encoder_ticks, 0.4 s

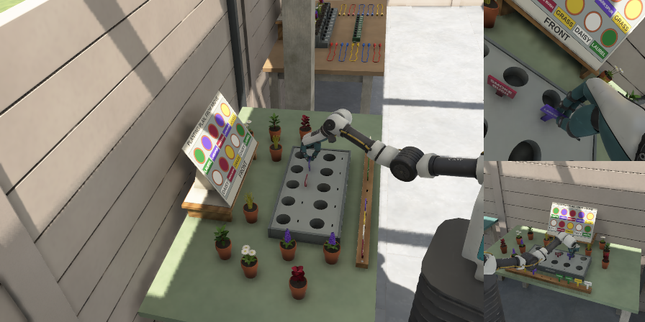R joints 63 9 46 22 -71 -26, 721 -273 55, 5 3 -100, 94 33 5, 0, tips 14 39 124, 22 53 125, 6 53 124, -10 43 56, -22 42 51. Torso joints 342. Base. Camera 49 994 1161, 50 -61 -61, -81 -57 -9
2764,2145,2577,2295,1239,1757,0,14,39,124,22,53,125,6,53,124,-10,43,56,-22,42,51,342,0,0,2048

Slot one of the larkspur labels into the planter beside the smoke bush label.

2762,2144,2558,2296,1258,1750,0,17,60,116,21,42,121,5,45,120,-10,44,56,-21,41,52,342,0,0,2048
